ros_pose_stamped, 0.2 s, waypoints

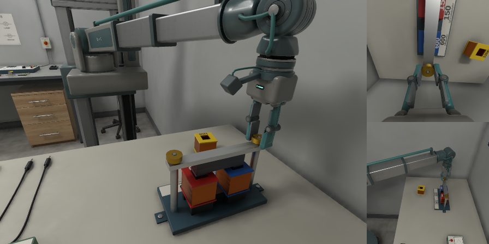R 825 316 152, 0 0 -100, -99 -11 0, 27. Camera 1096 37 349, -84 33 -42, 36 93 2
pose: {position: {x: 0.8250, y: 0.3164, z: 0.1521}, orientation: {x: -0.744, y: 0.668, z: 0.000, w: 0.001}}
gripper: {position: 0.0268}

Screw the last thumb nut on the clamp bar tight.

pose: {position: {x: 0.8251, y: 0.3164, z: 0.1522}, orientation: {x: -0.333, y: 0.943, z: -0.001, w: 0.001}}
gripper: {position: 0.0000}
